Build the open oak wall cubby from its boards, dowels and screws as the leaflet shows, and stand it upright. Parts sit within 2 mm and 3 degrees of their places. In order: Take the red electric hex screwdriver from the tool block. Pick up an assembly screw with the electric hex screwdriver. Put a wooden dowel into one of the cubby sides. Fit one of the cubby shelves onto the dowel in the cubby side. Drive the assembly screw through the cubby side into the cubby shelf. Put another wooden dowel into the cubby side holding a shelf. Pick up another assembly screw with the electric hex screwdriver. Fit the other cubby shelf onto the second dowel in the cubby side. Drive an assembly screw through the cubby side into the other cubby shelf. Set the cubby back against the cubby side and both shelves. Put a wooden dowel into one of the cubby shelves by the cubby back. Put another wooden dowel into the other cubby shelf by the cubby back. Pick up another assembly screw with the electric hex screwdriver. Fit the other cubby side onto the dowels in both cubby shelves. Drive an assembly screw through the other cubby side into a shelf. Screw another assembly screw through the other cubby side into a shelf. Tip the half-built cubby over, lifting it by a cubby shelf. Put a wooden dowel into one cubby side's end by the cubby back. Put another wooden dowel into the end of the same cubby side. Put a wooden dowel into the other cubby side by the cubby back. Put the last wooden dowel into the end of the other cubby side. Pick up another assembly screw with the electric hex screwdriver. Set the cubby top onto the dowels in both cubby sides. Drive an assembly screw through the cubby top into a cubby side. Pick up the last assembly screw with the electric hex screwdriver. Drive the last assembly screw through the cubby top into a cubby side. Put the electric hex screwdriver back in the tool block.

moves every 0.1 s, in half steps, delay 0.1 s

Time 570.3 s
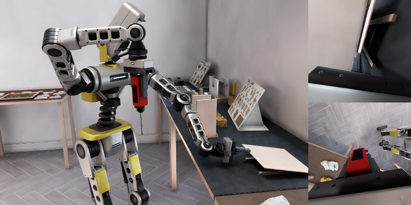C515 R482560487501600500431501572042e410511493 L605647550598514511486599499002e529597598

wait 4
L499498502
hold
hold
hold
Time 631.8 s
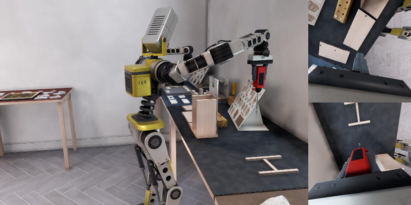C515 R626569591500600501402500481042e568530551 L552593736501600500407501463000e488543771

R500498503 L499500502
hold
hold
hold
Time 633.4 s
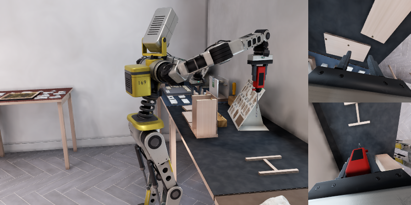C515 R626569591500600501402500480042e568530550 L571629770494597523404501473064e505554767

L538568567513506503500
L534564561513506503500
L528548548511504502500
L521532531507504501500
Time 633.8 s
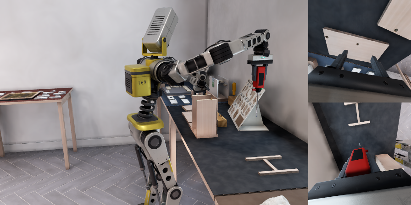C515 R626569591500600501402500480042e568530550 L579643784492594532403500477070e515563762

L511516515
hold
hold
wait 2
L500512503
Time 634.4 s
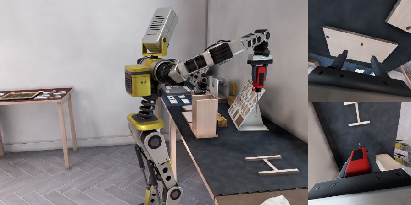C515 R626569591500600501402500480042e568530550 L581646787492594534402500478070e519567759

L500526503
L500540500
L500546500503500500500e513522485
L499542502e513520485
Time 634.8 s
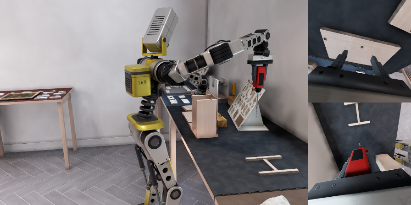C515 R626569591500600501402500480042e568530550 L581652787492594534402500478070e520570757

L500534500
L500528500
L497526500
L484528497
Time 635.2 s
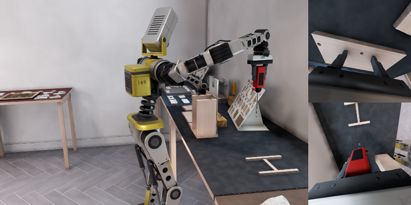C515 R625569591500600501402500480042e568530550 L581657787492593536403500478070e523574754

L468528494
L448528490
L433530489497498500500
L431528491
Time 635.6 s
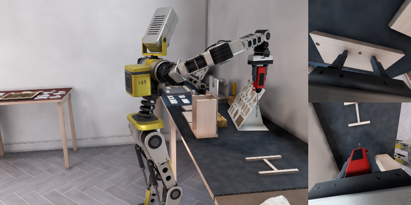C515 R626570591500600501402500481042e568530550 L577657786492593536402500478069e519572758

L431528491e455488530
L431528491
L430528492
L430528492
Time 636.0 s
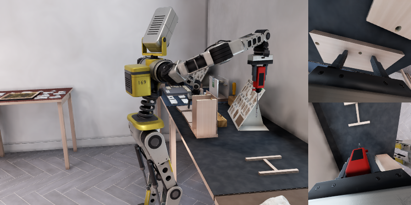C515 R626569591500600501402500480042e568530550 L566657784493593535402501478069e509567765

L430528492
L431528491
L430528492
L428528491
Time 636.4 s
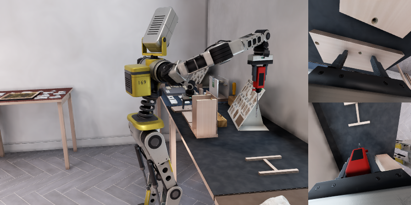C515 R625569591500600501402500480042e568530550 L555658782493593535402501478069e500565769

L428528491
L428530491
L430528492
L439524495
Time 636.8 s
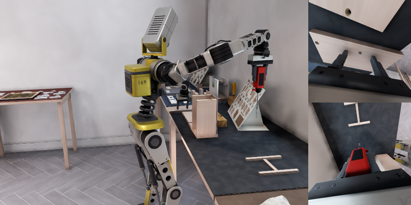C515 R626569591500600501402500480042e568530550 L543658780493593535402501478069e490564772

L450520497e459510504
L466518500
L479518500
hold
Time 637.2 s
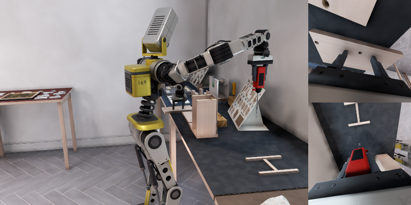C515 R625569591500600501402500480042e568530550 L536658779492593535402500478069e482565773

hold
hold
L493492502
L499468504500500500500
L506450521
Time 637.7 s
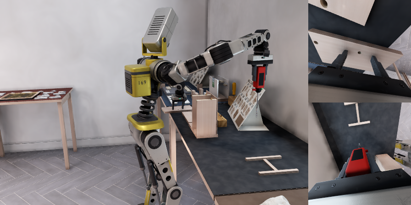C515 R626569591500600501402500480042e568530550 L535657779491593535403499478070e482565773

L501450535501504498500
L499464538500506500500
L498480536
L500492521
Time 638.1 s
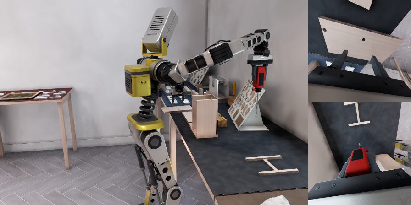C515 R625569591500600501402500480042e568530550 L535647785493593535402500480070e476561774

L499498507
hold
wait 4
L500502500
hold
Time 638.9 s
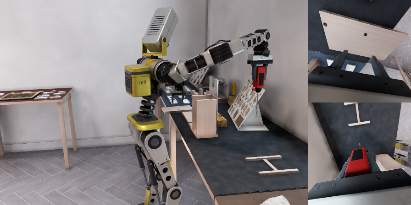C515 R626569591500600501402500480042e568530550 L535646788493593535402500481070e475561774

hold
hold
L498514499
L498528499497502500500
L500540500
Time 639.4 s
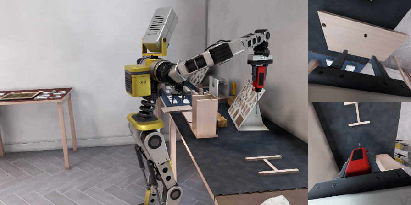C515 R626569591500600501402500480042e568530550 L535648788493593535402500481070e476562774

L500546500
L498542499
L500534500
L500526500
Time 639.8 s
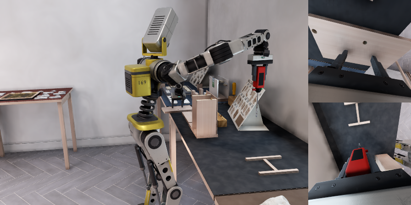C515 R626569591500600501402500480042e568530550 L535657788493594534402500481070e479565773

L497528500
L490530499
L482528500
L477524499
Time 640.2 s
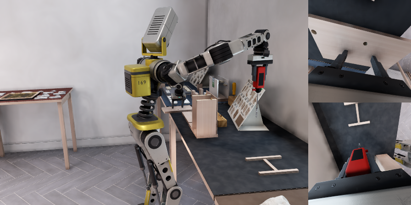C515 R625569591500600501402500480042e568530550 L535657788494593535402500481070e480565773

L474520499
hold
L480520501
hold
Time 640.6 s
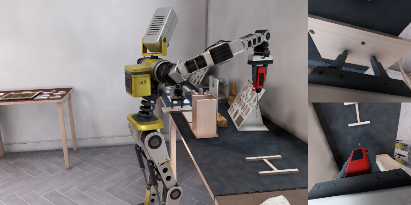C515 R626569591500600501402500480042e568530550 L534657787494594535402501482069e478565773

hold
hold
L492498501e497494500
L498478499500500500500e493484502
L510458501
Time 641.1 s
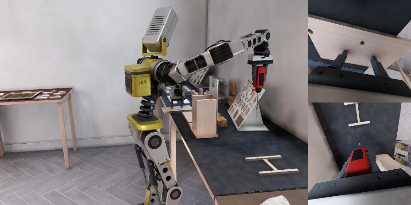C515 R626569591500600501402500480042e568530550 L533657787493594534402499481070e478565773

L506450500
L504458501
L506474502
L504486501
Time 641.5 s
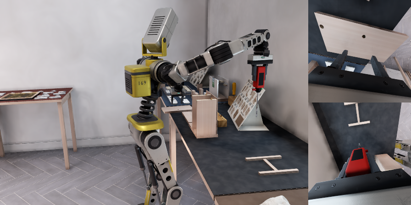C515 R625569591500600501402500480042e568530550 L534648787494594535402501482070e475561774

hold
hold
hold
L500514503499498502500
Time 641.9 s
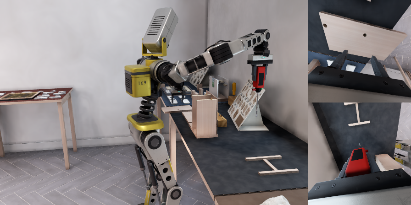C515 R626569591500600501402500480042e568530550 L535646787494594535402500482070e475561774

L500528503
L502540501
L500546500
L499544502
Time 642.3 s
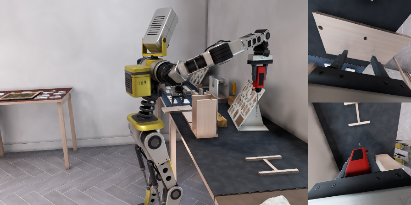C515 R626569591500600501402500480042e568530550 L535653788493594534402500481070e478563774

L500536500
L500526500
L498528499500500500500
L490530499
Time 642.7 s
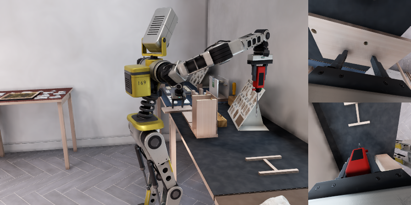C515 R625569591500600501402500480042e568530550 L535657788493593535402500481070e480565773

L482530500
L477524499
L474520499
hold
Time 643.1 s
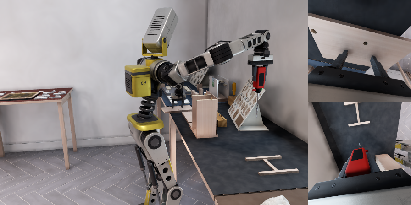C515 R626570591500600501402500481042e568530550 L535657788494593535402500481069e480565773

hold
L483520501
hold
hold
R499484504 L492496501
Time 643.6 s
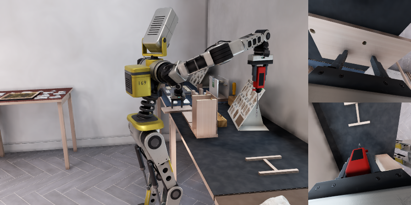C515 R626569591500600501402500480042e568530550 L534657788494594535402500481069e479565773

R499470504 L499474502
R499454502 L510460503501500498500
R500450497 L506462500
R500456500 L500478500
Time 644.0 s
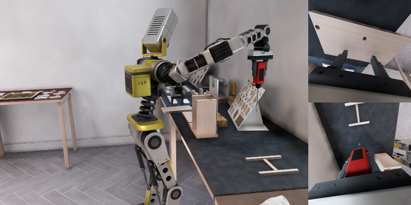C515 R626562591500600501402500480042e568528552 L534652788493593535402500481070e477563774

R499466502
R500482500
R500494500
hold
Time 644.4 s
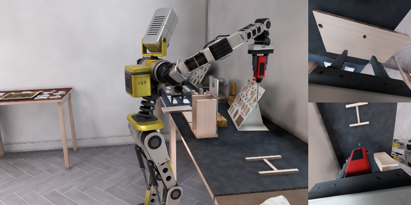C515 R626557591500600501402500480042e568525554 L534650788493593535402500481070e476563774

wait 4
R500500500
hold
hold
hold
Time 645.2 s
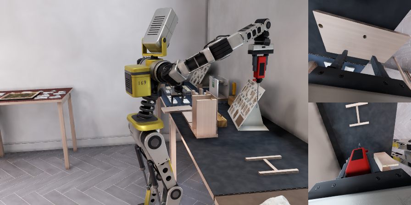C515 R626557592500600501402500480042e568526554 L534650788493593535402500481070e476563774

L500500500 B496500497
B483500487
B469501476
L497496497 B460501470
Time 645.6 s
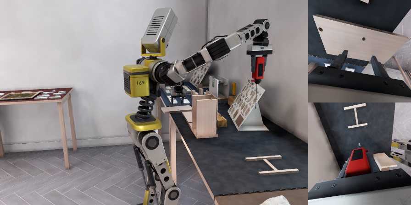C515 R621557587500600500401500483042e564526552 L534651785493594535401499483070e475563773

B463501472
B475500482
B490500496
B495500513
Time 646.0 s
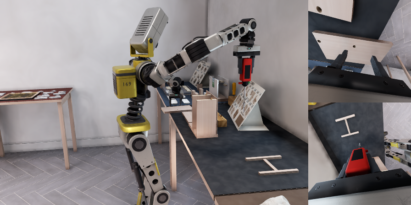C515 R602557572501600501401501490042e542526540 L530650776497593536400500490070e471563768

B490500529
R497496503 L494500500 B481499544
L492498501 B474499556
R497496503 B470499564
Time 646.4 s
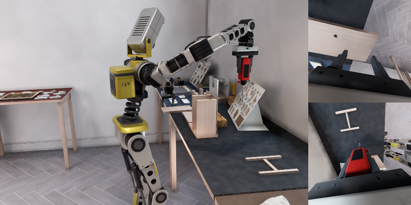C515 R603557585500600501402500480042e545526545 L510650780492593535402500480070e456563766

L499500502 B468498566
B469498565
B473498559
B478499548
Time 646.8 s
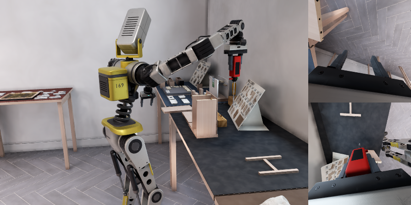C515 R598557608500600501408500460042e550525558 L467650781486593533408500461070e417563756

R503500500 B484499534
L503500500 B491500518
R501498496
L504500501
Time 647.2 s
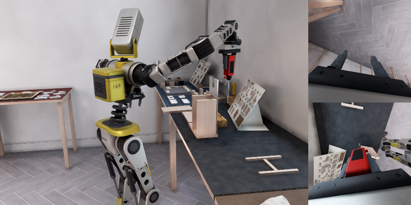C515 R594557618500600501412500452042e551525565 L449650778483593531412500453070e397563747

hold
hold
hold
hold
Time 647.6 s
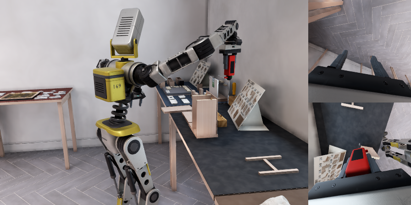C515 R595557617500600501412500453042e551526565 L450650778483593531412500453070e398563748

hold
R500500500 L500502500
R500508500e500510500 L500512500e500512500
R500522500e500524500 L500524500e500524500
R500534500e500534500 L500534500e500534500
R500542500e500540497 L500544500e502540501
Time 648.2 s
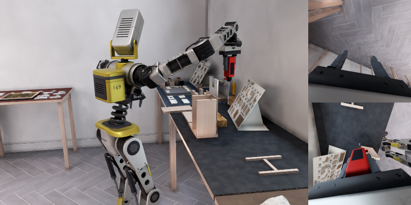C515 R595560617500600501412500453042e551528564 L450653778483593531412500453070e398565748

R498544499e500542497 L500548500e503540500
R499542502e500542500 L500544500e502540501
R499538502e499540502 L500540500e500540500
R500540500e500540500 L500542500e498542499
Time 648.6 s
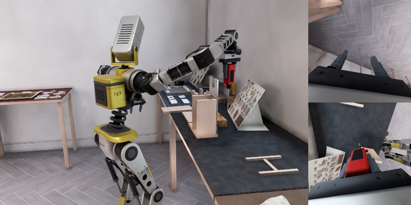C515 R595570617500600501412500453042e551538564 L450663778483593531412500453070e399574748

R500536500e500538500 L500540500e498540499
R500532500e499536502 L500536500e498538499
R498534499e499538502 L500536500e498538499
R498540499e500542500 L500542500e500542500
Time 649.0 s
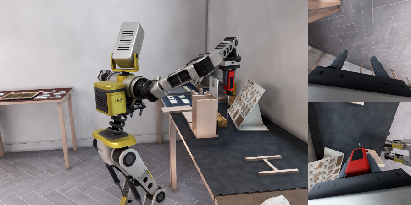C515 R595579617500600501412500453042e551546564 L450672778483593531412500453070e399583748

R500540500e500542500 L500542500e500542500
R500540500e500540500 L500542500e500540500
R499536502e499538502 L500538500e498540499
R499536502e500540503 L500538500e498540499
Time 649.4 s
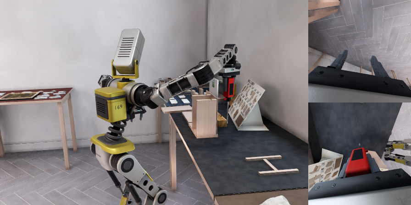C515 R595588617500600501412500453042e551556564 L450681778483593531412500453070e399593748

R500538500e500542500 L500542500e500542500
R500538500e500540500 L500540500e500540500
R500528500e499534504 L500530500e496536499
R500514500e499524504 L499518502e494526498
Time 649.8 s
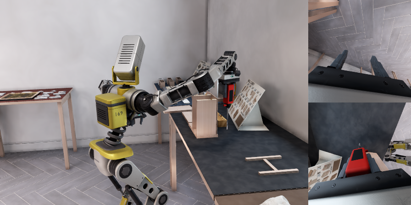C515 R595597617500600501412500453042e551565564 L450690778483593531412500453070e399602748

R498504499e499510502
L498500499
hold
hold
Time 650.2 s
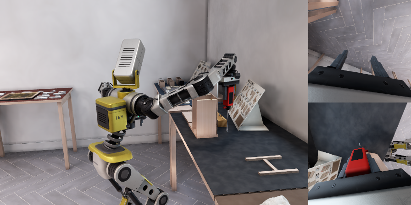C515 R595599617500600501412500453042e551568565 L450692778483593531412500453070e398605747

hold
L511496496508498494500
L524490494516496487500
L540482490524494478500
